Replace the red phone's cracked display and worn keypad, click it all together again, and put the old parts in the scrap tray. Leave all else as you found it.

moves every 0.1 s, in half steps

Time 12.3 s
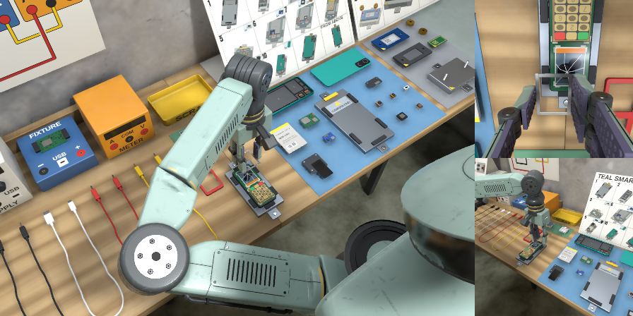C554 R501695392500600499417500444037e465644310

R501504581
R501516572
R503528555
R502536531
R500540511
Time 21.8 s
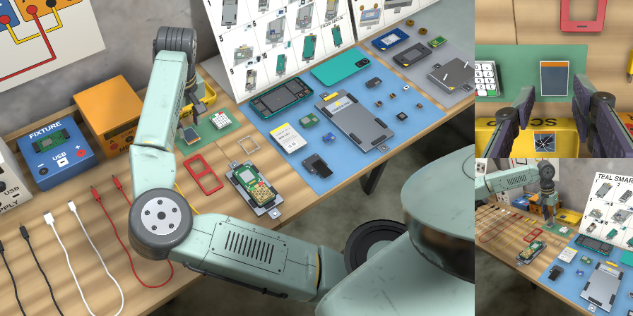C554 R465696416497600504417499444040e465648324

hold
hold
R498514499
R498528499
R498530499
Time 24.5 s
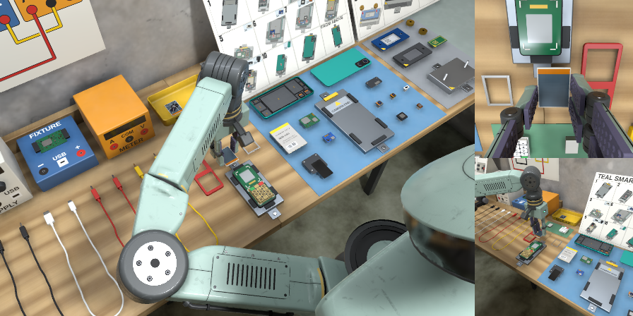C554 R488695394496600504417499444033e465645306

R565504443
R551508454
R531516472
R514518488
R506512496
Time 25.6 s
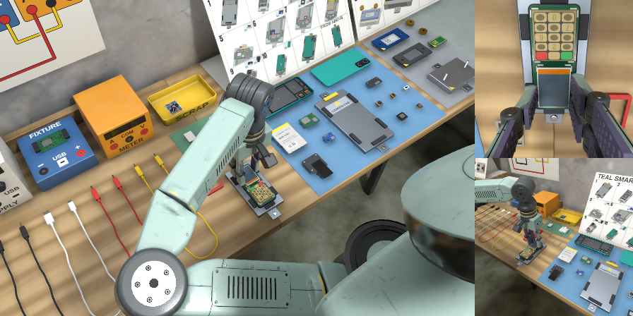C554 R500699384497600503417500444033e465646299

R500506500
R500504500
R500504500
R500504500
hold
hold
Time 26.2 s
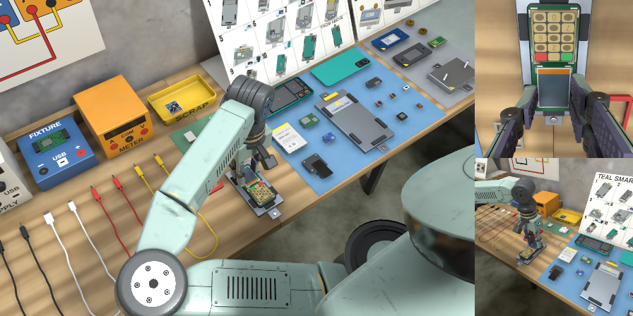C554 R500700383497600503417499444033e465647299

R500502500500500500514
R500502500500500500509
hold
hold
hold
hold
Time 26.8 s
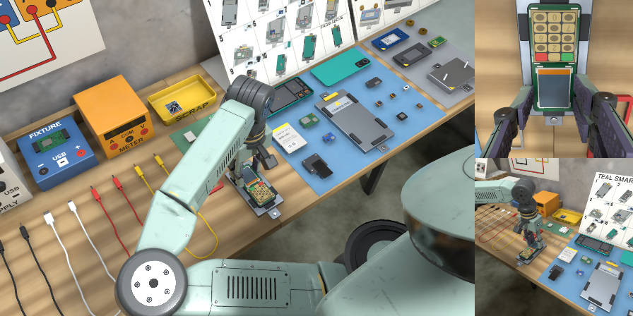C554 R500700383497600503417499444042e465647299

R500492500498500499504
R502480496499500497500
R511474483499500497500
R522476468e509484478
R531484457496500498500e509486473
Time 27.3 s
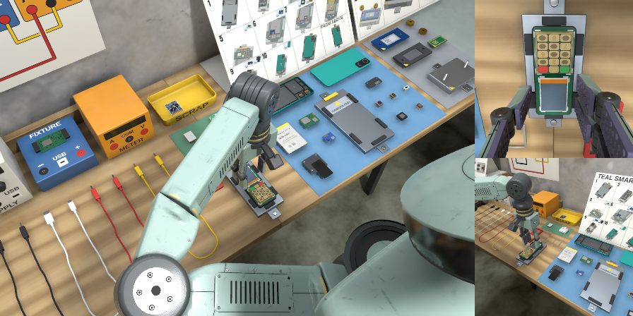C554 R503695379498600502417500444046e466644297

R532494455e507494473
R523502464497500497500e504500476
R514506478
R506504490
R503502497498500499500
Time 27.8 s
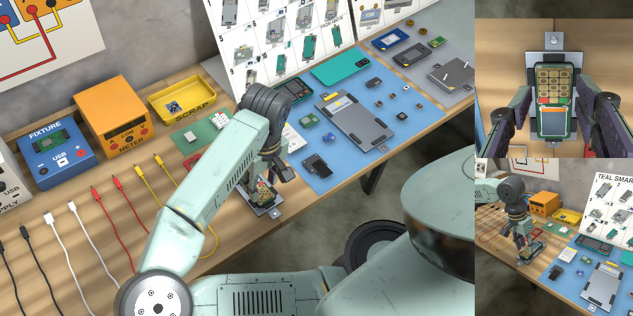C554 R508695372500600501417500444046e467644291

hold
hold
R500510500
R500520500
R500522500
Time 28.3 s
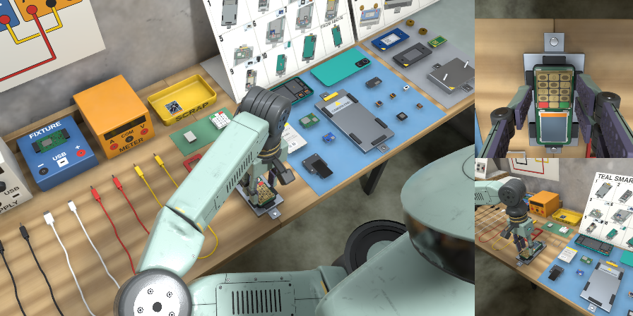C554 R508698372500600500417500444046e467645292

R500518500
hold
hold
hold
R500500500500500500483
hold
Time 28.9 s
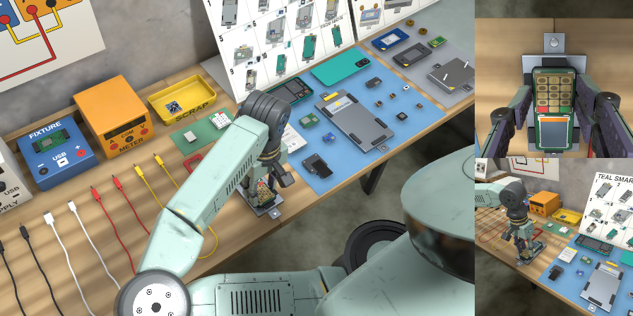C554 R508700372500600500417500444046e466646292

hold
hold
hold
hold
hold
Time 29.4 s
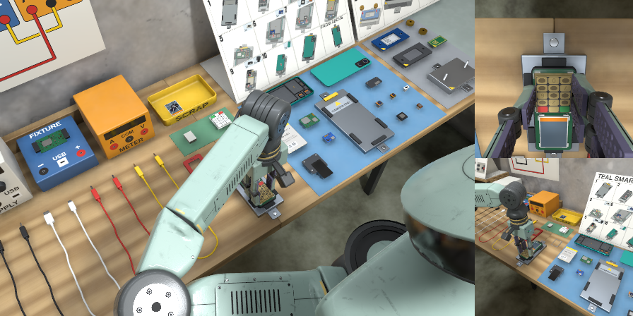C554 R508700372500600500417500444036e466646292

hold
R500488500
R498476504
R487468521
R476468542
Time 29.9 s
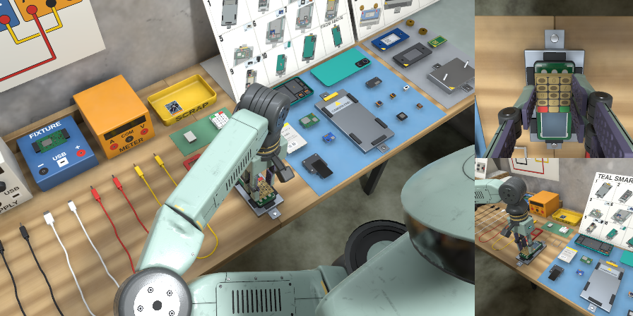C554 R507695373500600500417500444036e467644293

R462478565
R454492580
R448500589
R449502591e499498569
R450502590e504496569
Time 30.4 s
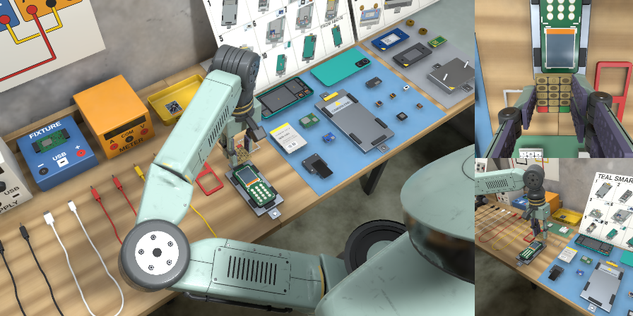C554 R495693395501600499417500444036e466643311

R448500589
R446500593
R447502591
R448502589
R447500591
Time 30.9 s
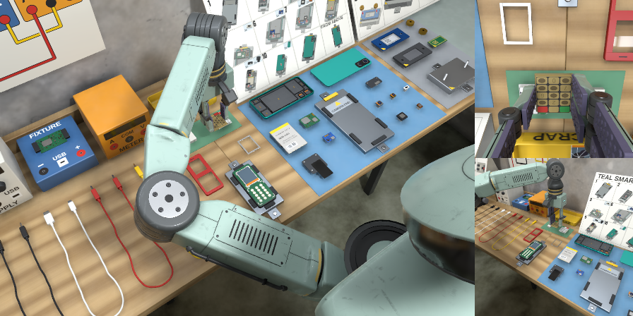C554 R481692420501600499417500444036e468645332

R448500593
R449502591
R452502584
R457504573
R470510552
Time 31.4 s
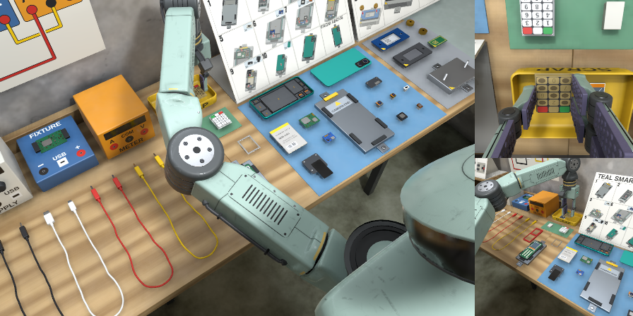C554 R469693441501600499417501444036e478648356

R483514530
R491508511
hold
hold
R502512501
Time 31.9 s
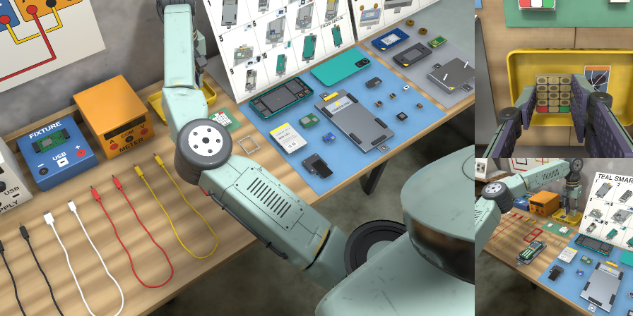C554 R465695447500600500417500444036e480650360

R501526503
R499538502
R500538500
R500530500
R500520500
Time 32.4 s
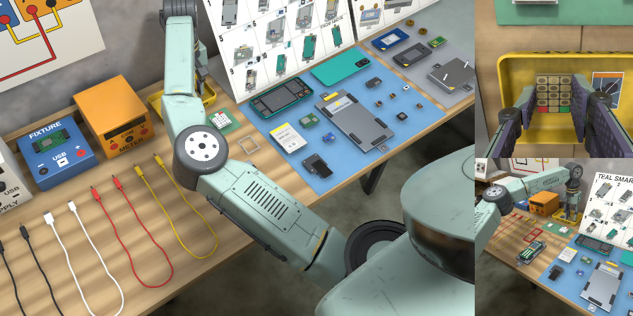C554 R465703447500600500417500444036e479654359

hold
R500504500
R500502500
hold
R500502500500500500515
R500502500500500500507
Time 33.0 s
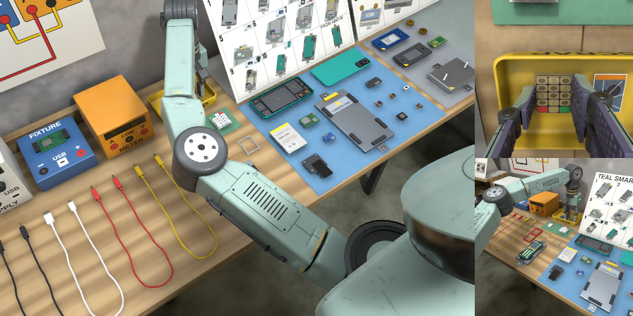C554 R465704447500600500417500444039e479654359

hold
hold
hold
hold
R500486500
R502470496
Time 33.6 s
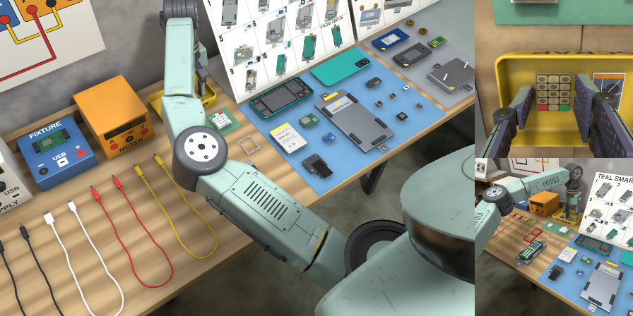C554 R465702447500600500417500444043e479654359

R512454486
R527448472
R548464453
R562486435
R563498431
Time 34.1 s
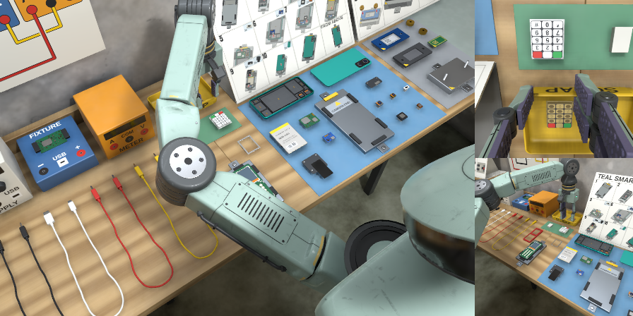C554 R477694435499600500417499444043e474647348

R557504441
R541510459
R523514475
R510510491
hold
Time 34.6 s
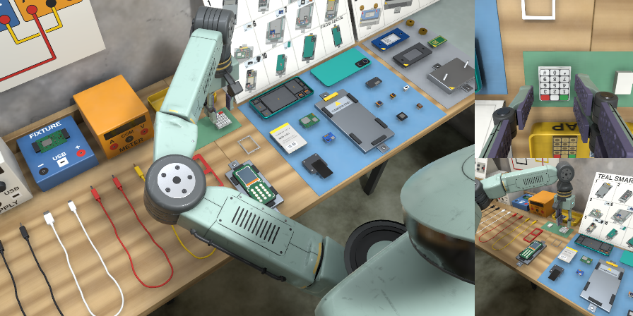C554 R484696427499600500417500444043e470647339

R500500500
hold
hold
hold
R500510500
R498518499
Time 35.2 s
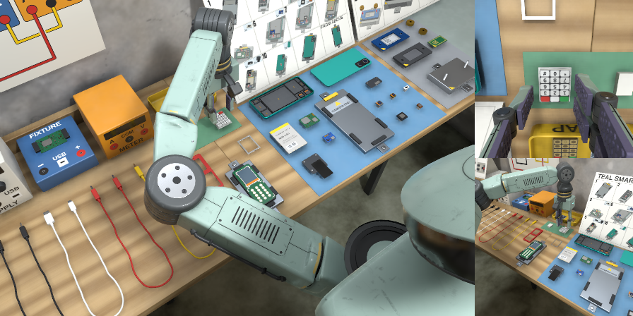C554 R484697427500600500417500444043e470647339

R498524499
R500524500
R500522500
R500516500
hold
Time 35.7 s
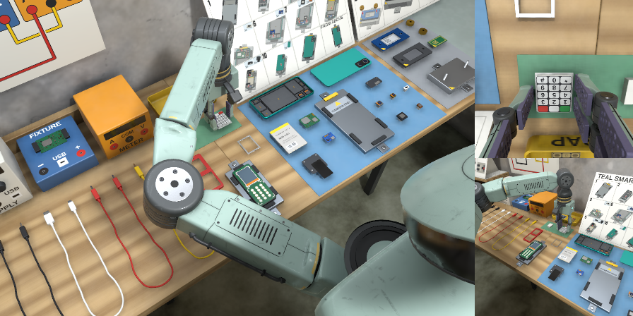C554 R484702427500600500417500444043e469650339

hold
hold
R500500500500500500486
hold
hold
hold
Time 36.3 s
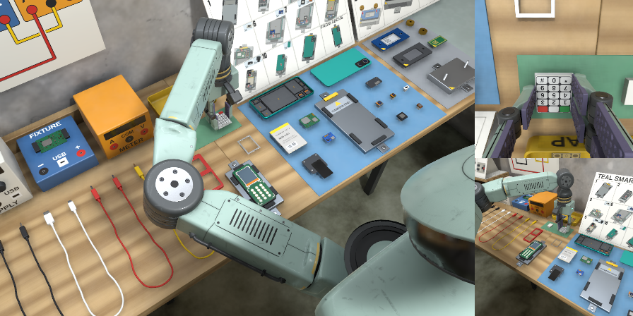C554 R484702427500600500417500444037e469650339

hold
hold
hold
hold
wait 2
R500488500
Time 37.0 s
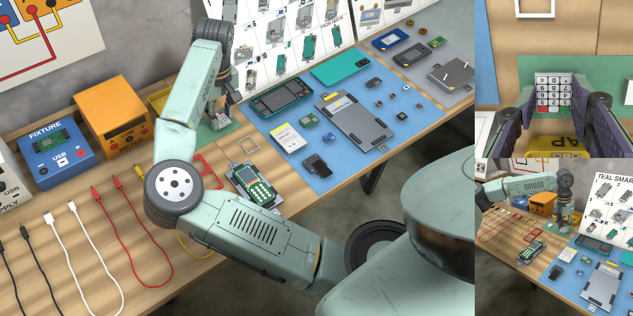C554 R484702427500600500417500444036e469650339

R502474496
R509466478
R518466456
R529476430e490474440
R538492414
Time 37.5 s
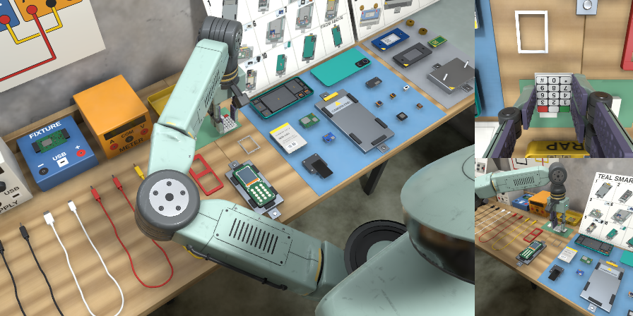C554 R489695415499600500417500444036e468645330

R542498405
R542500405
R543500401
R543500403
R542500405
